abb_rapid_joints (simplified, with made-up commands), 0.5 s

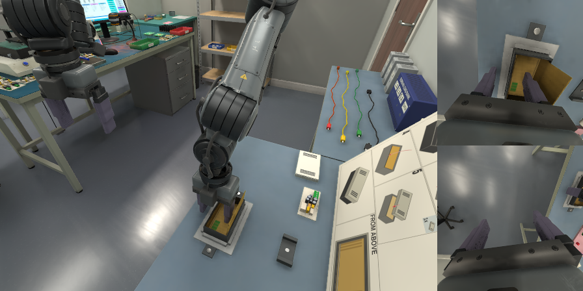R joints 30 -13 -36 80 20 -112 19, 504 49 230, 0 0 -100, 0 100 0, 94. L joints 53 34 -76 51 -63 -18 84, 528 338 21, 0 0 -100, 26 96 0, 57. Torso joints 627. Base. Camera 849 402 493, -77 -14 -62, -18 98 1
T_ROB_R: MoveAbsJ [29.6,-13.2,-36.3,79.7,20.4,-112.4,18.7], v10, fine, tool0;
T_ROB_R: g_MoveTo 94.0;
T_ROB_L: MoveAbsJ [52.8,34.1,-76.4,51.4,-63.3,-17.6,84.1], v10, fine, tool0;
T_ROB_L: g_MoveTo 57.3;
Set_torso [627.1];
Set_base [0.0,0.0,0.0];

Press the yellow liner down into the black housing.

T_ROB_R: MoveAbsJ [29.6,-13.2,-36.3,79.8,20.4,-112.4,18.7], v10, fine, tool0;
T_ROB_L: MoveAbsJ [54.4,37.9,-74.8,61.5,-68.9,-20.0,90.8], v100, fine, tool0;
T_ROB_L: g_MoveTo 94.0;
Set_base [-0.1,0.1,0.0];
